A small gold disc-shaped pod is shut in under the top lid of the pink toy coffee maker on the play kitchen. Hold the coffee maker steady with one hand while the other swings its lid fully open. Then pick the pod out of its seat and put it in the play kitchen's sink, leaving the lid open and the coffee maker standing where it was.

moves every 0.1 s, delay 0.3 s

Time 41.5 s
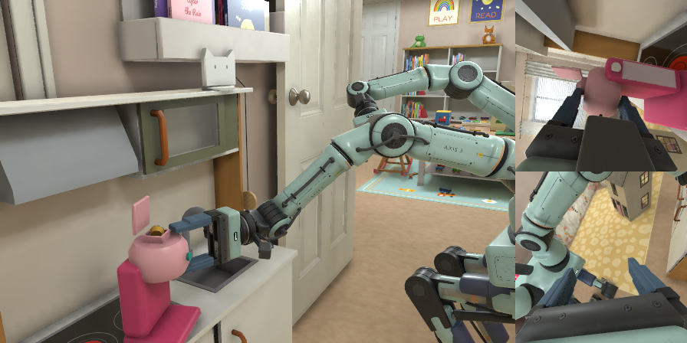C514 R587555517514562423405530507094e653509555 L464577421422500437500600500070e571533463

L516485508525503508500
L509482500532504510492
L502480494536504511500
L499480492537505511492
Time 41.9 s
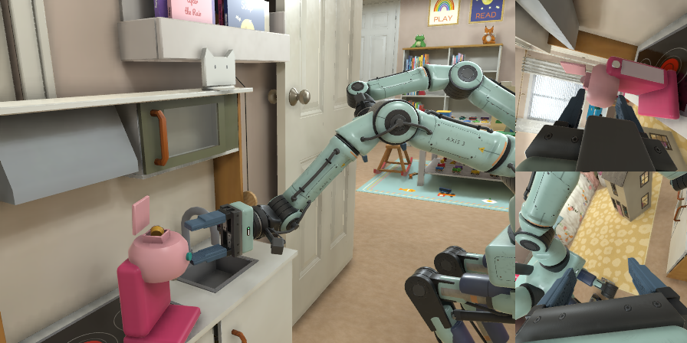C514 R587555517514562423405530507094e653509555 L471576426421502439497600508058e573525464

L497480492537505511500
L495481491537505511493
L493484491537505511500
L491485490537505511492
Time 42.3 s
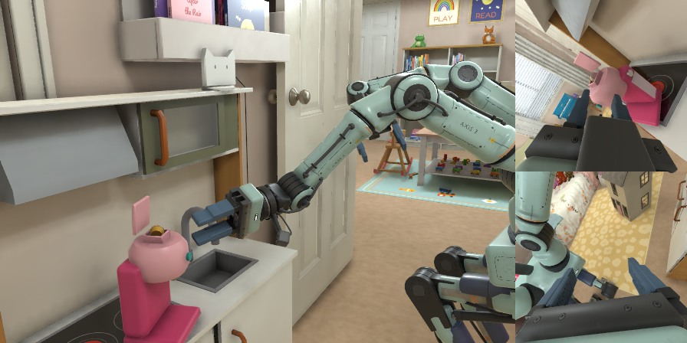C514 R587555517514562423405530507094e653509555 L473569426417516447486587548042e580513459

L490487489537505512500
L489488488536504511494
L489490489533504510500
L490492491529504509500
